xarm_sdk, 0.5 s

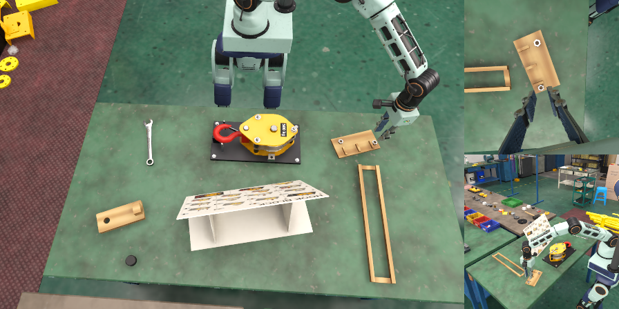R 421 500 88, 0 -1 -100, -98 -21 1, 30. Base. Camera 1033 16 1096, -44 -5 -90, -7 100 -2
arm.set_servo_cartesian([421.2, 499.7, 88.4, 179.7, -0.3, -78.1])
arm.set_gripper_position(182)
base.move(0.0, 0.0, 0.0)

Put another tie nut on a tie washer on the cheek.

arm.set_servo_cartesian([420.6, 509.4, 60.5, 180.2, 0.0, -75.6])
